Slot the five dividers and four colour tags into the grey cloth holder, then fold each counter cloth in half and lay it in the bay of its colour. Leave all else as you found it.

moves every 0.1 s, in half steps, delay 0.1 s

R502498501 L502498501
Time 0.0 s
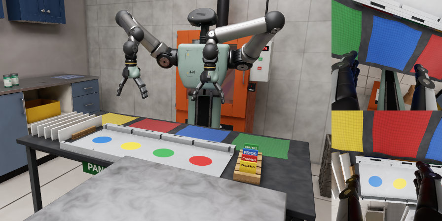C515 R456565586500600500597500474126t500425645i523574647m500574647r477574647e438466654 L555569573500600500403500525126t500576645i523426647m500426647r477426647e626475571

R502494501 L502496501
R504484502e502486496 L504486502e498488499
R504470502e500472496 L503472504e499474497
R503460504e500462496 L503460504e499462497
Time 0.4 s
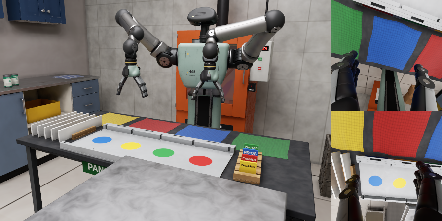C515 R456563586500600500597500474126t500425645i523574647m500574647r477574647e438465655 L555567573500600500403500525126t500576645i523426647m500426647r477426647e626474571

R501452503e502456496 L504452502e500456500
R502444501e505452498 L502444501e501452503
R502450501e504456497 L502450501e499456502
R502458501e502460496 L502458501e498462499
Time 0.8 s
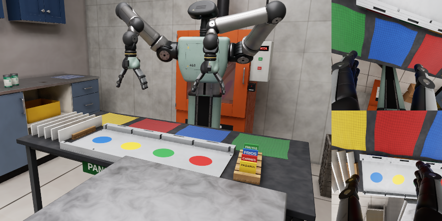C515 R456552586500600500597500474126t500425645i523574647m500574647r477574647e439455655 L555556573500600500403500525126t500576645i523426647m500426647r477426647e627465572

R502460501e501462494 L502460501e498462499
R502458501e500460496 L502458501e498462499
R503458504e500460496 L503460504e498462499
R503458504e500458496 L503460504e499460497
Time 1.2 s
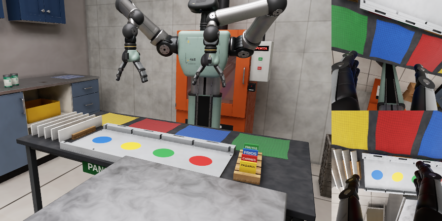C515 R456543586500600500597500474126t500425645i523574647m500574647r477574647e439447655 L555547573500600500403500525126t500576645i523426647m500426647r477426647e627456572

R503458504e501458494 L502458501e499460497
R502456501e501458494 L502456501e498460499
R502456501e503458495 L502456501e498460499
R502460501e501460494 L504460502e498460499
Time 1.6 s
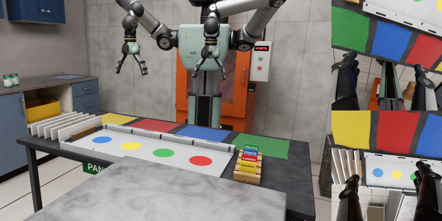C515 R456534586500600500597500474126t500425645i523574647m500574647r477574647e438437655 L555538573500600500403500525126t500576645i523426647m500426647r477426647e627447572

R503468504e499464493 L503468504e497466496
R504478502e497474492 L501480503e496476494
hold
R502498501
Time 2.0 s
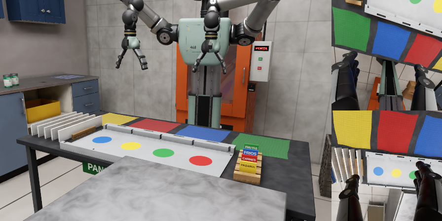C515 R456528586500600500597500474126t500425645i523574647m500574647r477574647e438430654 L555532573500600500403500525126t500576645i523426647m500426647r477426647e626439571

hold
hold
hold
B501498500
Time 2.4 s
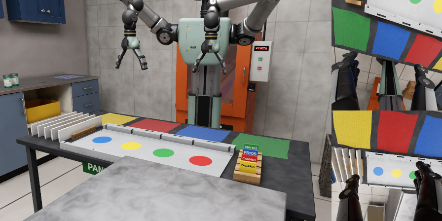C515 R456529586500600500597500474126t500425645i523574647m500574647r477574647e438430654 L555533573500600500403500525126t500576645i523426647m500426647r477426647e626439571

L504498502 B505490500
B512477500
B519465500
B524456500
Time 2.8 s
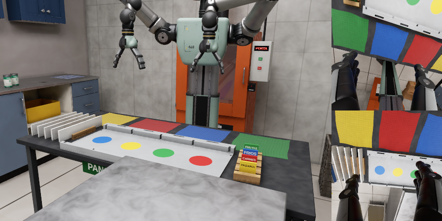C515 R451528585499600500597501475126t500425645i523574647m500574647r477574647e433430653 L550532572499600500403499525126t500576645i523426647m500426647r477426647e621439570

B526451500
B527447501
B526451501
B522458500
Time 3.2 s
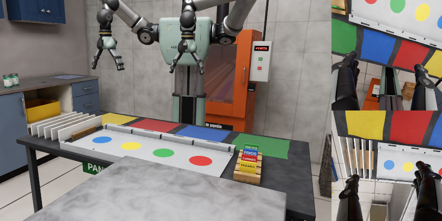C515 R421529578500600500597500475126t500425645i523574647m500574647r477574647e404430646 L520533565501600500403500525126t500576645i523426647m500426647r477426647e593439564

B518466500
B511478500
B504492500
hold
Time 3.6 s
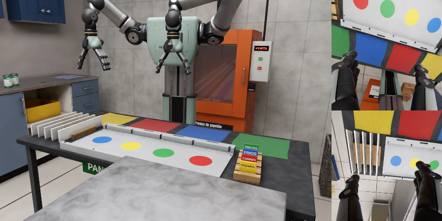C515 R410529575500600500597500475126t500425645i523574647m500574647r477574647e393429644 L509533562501600500403500525126t500576645i523426647m500426647r477426647e582439561

hold
hold
hold
hold
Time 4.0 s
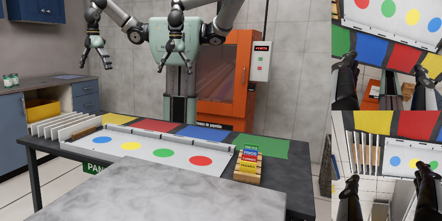C515 R412528576499600500597501475126t500425645i523574647m500574647r477574647e393429644 L512532563500600500403500525126t500576645i523426647m500426647r477426647e582439561

hold
hold
hold
hold
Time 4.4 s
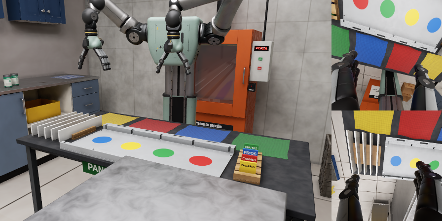C515 R411529576500600500597500475126t500425645i523574647m500574647r477574647e393430644 L510533563500600500403500525126t500576645i523426647m500426647r477426647e581439561

hold
R497498501
R492498503500502500500
R487494505497504501500
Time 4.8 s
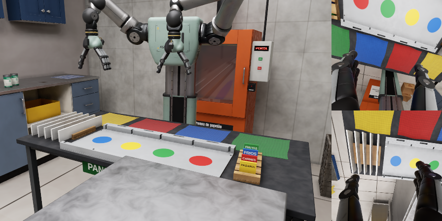C515 R410529576500600500597500474126t500425645i523574647m500574647r477574647e393430644 L510533563500600500403500525126t500576645i523426647m500426647r477426647e581439561

R480490506496506503500
R470488508496508503500e498496517
R463488509495510502500e498496521
R455484511495510502500e496498527
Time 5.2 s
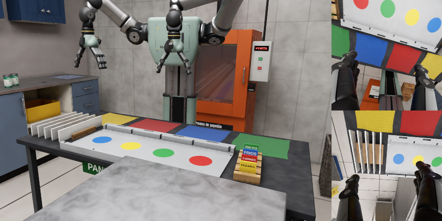C515 R405527577499600498595500470126t500425645i523574647m500574647r477574647e392430647 L510533563500600500403500525126t500576645i523426647m500426647r477426647e581439561

R448484515494512504500e493500532
R442484519492514503500e492502536
R438484523492516503500e492504540
R433484528492518503500e492508545
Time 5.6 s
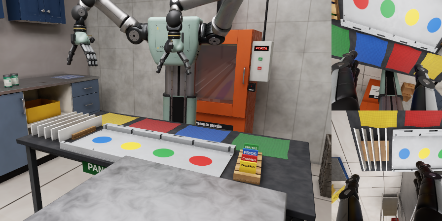C515 R393524579497600492592499460126t500425645i523574647m500574647r477574647e390430656 L510532563500600500403500525126t500576645i523426647m500426647r477426647e581439561

R433486532492518503500e491512547
R431490538491518500500e489514550
R429494541491518500500e489516550
R431500547491520500500e488522552
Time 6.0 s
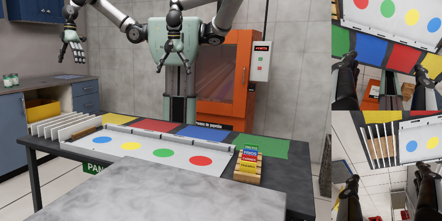C515 R377522586496599486586496448126t500425645i523574647m500574647r477574647e388433667 L510532563500600500403500525126t500576645i523426647m500426647r477426647e582439561

R434506548492520498500e486528551
R438512550493520497500e487534549
R443522553493518497500
R447530554494518495500
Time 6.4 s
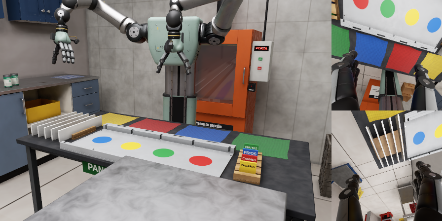C515 R362524596496598480577490437126t500425645i523574647m500574647r477574647e385439680 L510533563500600500403500525126t500576645i523426647m500426647r477426647e582439561

R455538552495516493500e484548541
R462546546495514493500e483556536
R471554542495512491500e481562531
R478560536496510489500e483558525
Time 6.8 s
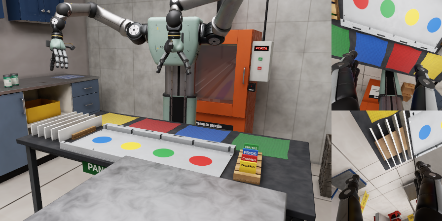C515 R352534606500597476568482429126t500425645i523574647m500574647r477574647e382450690 L510533563500600500403500525126t500576645i523426647m500426647r477426647e582439561

R488564530498508490500e482564518
R496568522500504491500e482564509
R502570514500502491500e482564500
R507570508500500491500e483562494
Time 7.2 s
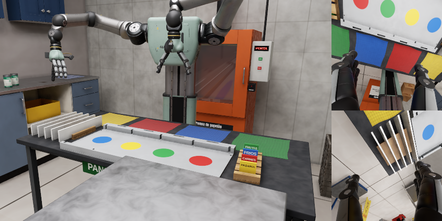C515 R350549611507596474563476427126t500425645i523574647m500574647r477574647e378463695 L510533563500600500403500525126t500576645i523426647m500426647r477426647e582439561

R513568500500496491500e483562485
R519566493502494492500e484558483
R521562488503492493500e483554476
R523558484504490495500e484546470
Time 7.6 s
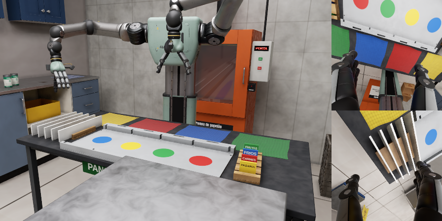C515 R353564610515596475564471429126t500425645i523574647m500574647r477574647e375476693 L510533563500600500403500525126t500576645i523426647m500426647r477426647e582439561

R522552482505490498500e484540464
R521546479505488498500e485532462
R518538477504486500500e487526458
R517534479505486503500
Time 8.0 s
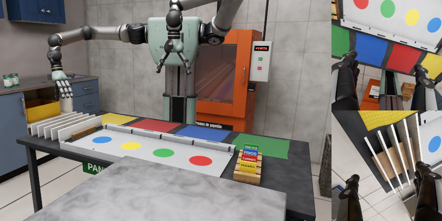C515 R357575605519596480570473434126t500425645i523574647m500574647r477574647e372484686 L510533563500600500403500525126t500576645i523426647m500426647r477426647e582439561

R512526479505486504500
R508520479506486505500e491514458
R502514481508486506500e492512456
R500510482507486508500e493508459
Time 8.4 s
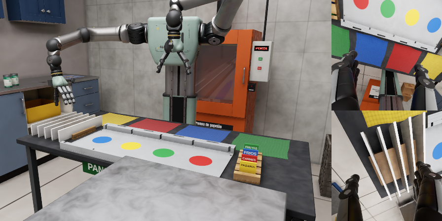C515 R358581600518597486577478440126t500425645i523574647m500574647r477574647e370488677 L510532563500600500403500525126t500576645i523426647m500426647r477426647e582439561

R496506485506488510500e495492460 Le496502500
R493500488505490509500e495488464
R486494487506488512500e497482461 Le496500500
R487494489506488510500e495484464
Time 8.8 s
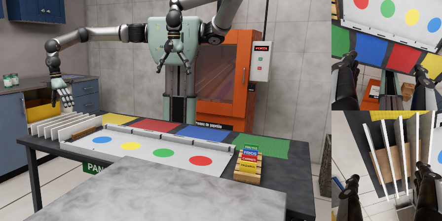C515 R357583597512599492583485447126t500425645i523574647m500574647r477574647e370488670 L510532563500600500403500525126t500576645i523426647m500426647r477426647e582439561

R487492494506492510500e498488472
R485490495506492510500e498490472
R487490496505492509500e501488476
R487490498503494508500e502486481
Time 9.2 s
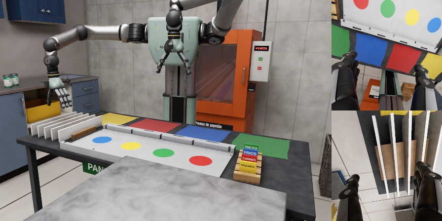C515 R353581595506600497588494453126t500425645i523574647m500574647r477574647e369485664 L510532563500600500403500525126t500576645i523426647m500426647r477426647e582439561

R487490498504496506500
R489490499504496506500
R493492501
R497494501501498503500
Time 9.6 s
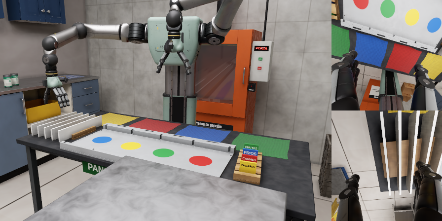C515 R350580595501600500589499455126t500425645i523574647m500574647r477574647e369483661 L510533563500600500403500525126t500576645i523426647m500426647r477426647e582439561

R500494500
hold
hold
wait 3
R505496503
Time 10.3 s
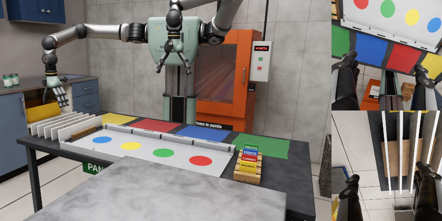C515 R349579595500600500590500456126t500425645i523574647m500574647r477574647e369483661 L510533563500600500403500525126t500576645i523426647m500426647r477426647e582439561

hold
hold
hold
Rt500503500i500496500m500496500r500496500 L507500499500498500500
Rt500507500i500493500m500493500r500493500 L511502496500496500500
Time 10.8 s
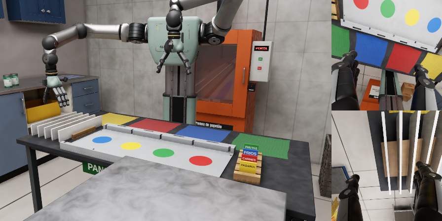C515 R349579595500600500590500456126t500425645i523573647m500573647r477573647e369483661 L510533563500600500403500525126t500576645i523426647m500426647r477426647e582439561

R504500502t500510500i500491500m500491500r500491500 L518502491500492500500
Rt500510500i500490500m500490500r500490500 L524504487500488500500
R504500502t500509500i500490500m500490500r500490500 L533506483500484500500e524500505
R502502501t500507499i500490499m500490499r500490499 L540508477500480500500e530492512
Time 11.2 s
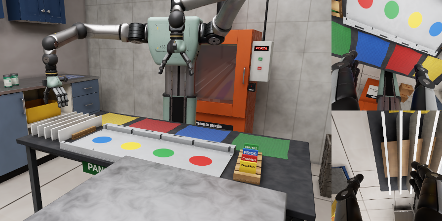C515 R349580595500600500590500456108t500436646i523561647m500561647r477561647e369483661 L514534560500600501402500518126t500576645i523426647m500426647r477426647e585440561

R502502501t500506499i500489499m500489499r500489499 L543506474499478502500e532496511
R504502502t500506500i500489500m500489500r500489500 L544508473499476502500
R504504502t500507500i500489500m500489500r500489500 L544508473500476500500
R504506502t500508499i500489500m500489500r500489500 L547510472498476499500
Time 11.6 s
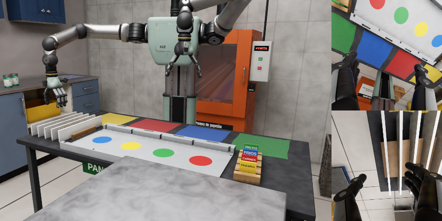C515 R349581595500600500590500456087t500443645i523548646m500548646r477548646e369483661 L523536554500600501400500500126t500576645i523426647m500426647r477426647e593440563

R502504501t500509499i500489500m500489500r500489500 L545508471498478499500
R502504501t500510500i500489500m500489500r500489500 L544508473500478500500
R504506502t500510500i500488500m500488500r500488500 L544508473500476500500
R504506500t500510500i500488500m500488500r500488500 L546510473500476500500
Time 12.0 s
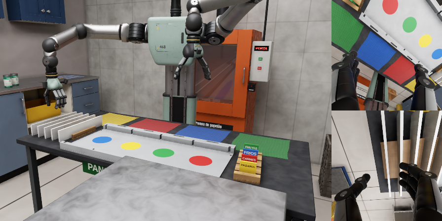C515 R349583595500600500590500456061t500454645i523533646m500533646r477533646e369484660 L534538547500600500402500481126t500576645i523426647m500426647r477426647e603444564

R503508499t500510500i500488500m500488500r500488500 L546510473500476500500
R502508501t500511500i500490500m500490500r500490500 L547508472498476499500e527510509
R504508502t500511500i500495500m500495500r500495500 L546508473498476499500e524510510
R504508502t500512500i500496500m500496500r500496500 L543508474500478500500e525512508
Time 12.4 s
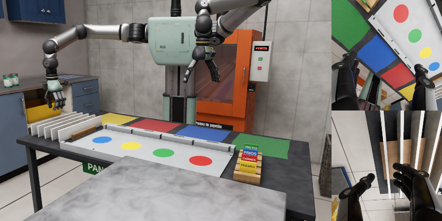C515 R350585594500600500590500456039t500464645i523522647m500522647r477522647e369484659 L543540542500600500406500465126t500576645i523426647m500426647r477426647e608447566

R502510501t500512500 L545512475500478500500
R502510501t500503500 L546512478498478499500
R504510502500498500500t500512496i500492498m500492498r500492498 L548514479498476499500
R504508502t500502500i500499500m500499500r500499500 L549514481500476500500
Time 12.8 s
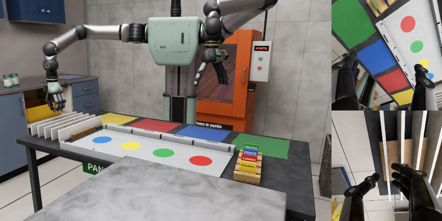C515 R350587594501600500590500456026t500474645i523519646m500519646r477519646e369485658 L552543536500600500414500449126t500576645i523426647m500426647r477426647e615450568

R504508502t500502500 L548516483500476500500
R504506500t500508498i500498499m500498499r500498499 L548516483499476502500
R503506499t500499501i500502501m500502501r500502501 L549518486499478502500
R502506501t500500501i500501500m500501500r500501500 L551520487500478500500
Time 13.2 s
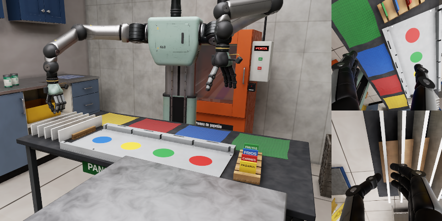C515 R350590594501600500590499457017t500481643i523516646m500516646r477516646e369485658 L562547532499600500424500435126t500576645i523426647m500426647r477426647e621455570

R502506501i500503501m500503501r500503501 L550520489498476499500e521514512
R502504501 L552520489498476499500
R502504501 L551520491500476500500
L550522493500478500500
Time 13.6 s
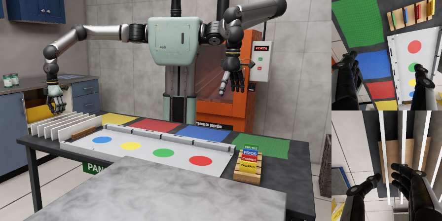C515 R350591594501600500590499457021t500479645i523518647m500518647r477518647e370486657 L573551530500600500437500422126t500576645i523426647m500426647r477426647e628459574

R504502502 L550522493500478500500
R504502502 L546520491500480500500
R502502501 L538516494500484500500
R501502503 L530512497498486499500
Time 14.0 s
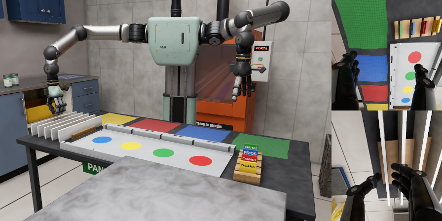C515 R350592594501600500590500457022t500479645i523519647m500519647r477519647e370486657 L583556528499600500450500413126t500576645i523426647m500426647r477426647e633464577

L521508497498490499500
R501500503 L513504500500494500500
L506502501
hold
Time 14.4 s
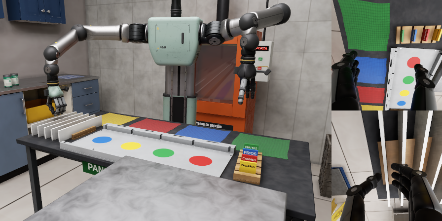C515 R350593594501600500590499457022t500479645i523519647m500519647r477519647e370486656 L587558527500600500456500410126t500576645i523426647m500426647r477426647e635466579

hold
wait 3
R499498502 L503496504
hold
L501498503
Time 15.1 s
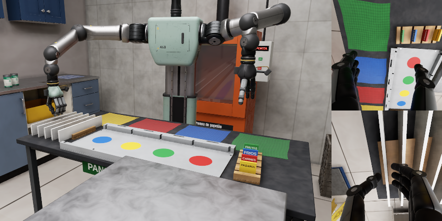C515 R350593594501600500590499457022t500479645i523519647m500519647r477519647e370486656 L588558527500600500456500410126t500576645i523426647m500426647r477426647e635466579

hold
hold
R501504503t500501500i500498500m500498500r500498500
R501510503t500502500i500499500m500499500r500499500
R501514503t500509497i500495498m500495498r500495498
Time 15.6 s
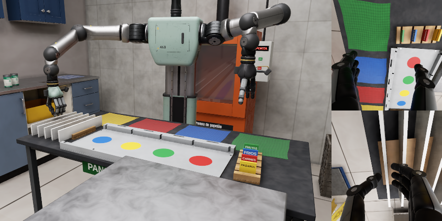C515 R350594594501600500590499457021t500479645i523518647m500518647r477518647e370486656 L587558527500600500456500410126t500576645i523426647m500426647r477426647e635466579

R502516501t500502500i500499500m500499500r500499500
R502518501t500505498i500497499m500497499r500497499
R499518502t500498501i500501501m500501501r500501501
R499516502
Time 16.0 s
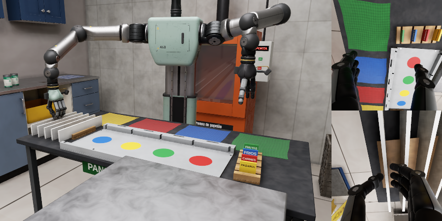C515 R350598594501600500590499457013t500484643i523515646m500515646r477515646e370488655 L587558527500600500456500410126t500576645i523426647m500426647r477426647e635466579

R501516503
R502514501
R502512501
hold
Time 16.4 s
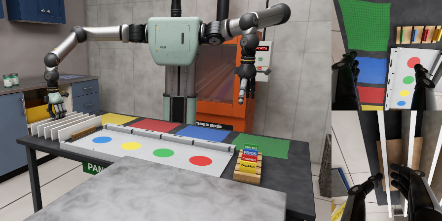C515 R350602594501600500590499457016t500482644i523516647m500516647r477516647e370489653 L587558527500600500456500410126t500576645i523426647m500426647r477426647e635466579

hold
hold
R501498503t500502501i500496500m500496500r500496500
Rt500504501i500495500m500495500r500495500
Ri500495500m500495500r500495500
